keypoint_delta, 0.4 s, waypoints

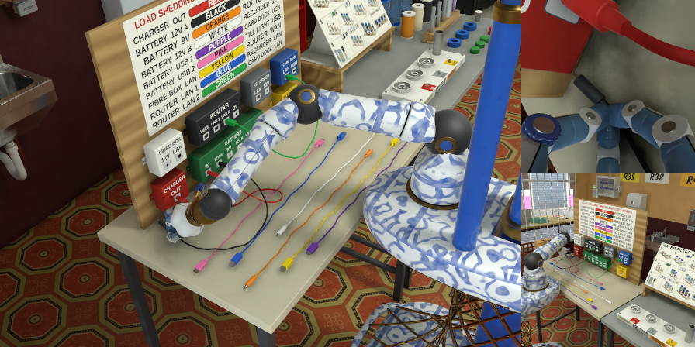R -311 961 1065, -58 68 45, 53 74 -42, 0, tips 0 -5 145, 5 3 146, -5 3 146. Base. Camera 975, -5 60 80, 100 8 0

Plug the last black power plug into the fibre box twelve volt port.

R524501483469457524533545474t500536468i459477448m541477448 B500500500
